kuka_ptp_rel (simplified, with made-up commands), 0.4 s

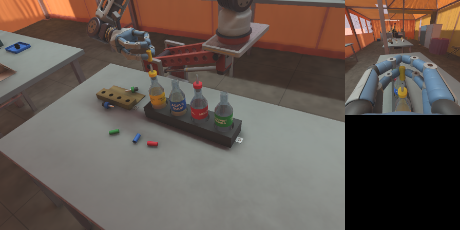R joints 113 46 90 75 101 -48, 306 -596 267, 100 -8 -5, -8 -100 1, 0, tips 19 -6 144, 18 5 144, -18 12 146, -18 -13 146. Torso joints 372. Base. Camera 826 -1050 582, -53 53 -66, 77 62 -13

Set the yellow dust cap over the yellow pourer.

PTP_REL {A1 0.10, A2 0.21, A3 0.01, A4 0.00, A5 0.15, A6 0.27}
GRIP(0.3)
SET_thumb({thumb_x 0.0, thumb_y -10.9, thumb_z 4.9})
SET_index({index_x 0.0, index_y 15.4, index_z 7.9})
SET_middle({middle_x 0.0, middle_y 15.3, middle_z 8.6})
SET_ring({ring_x 0.0, ring_y -13.4, ring_z 7.5})
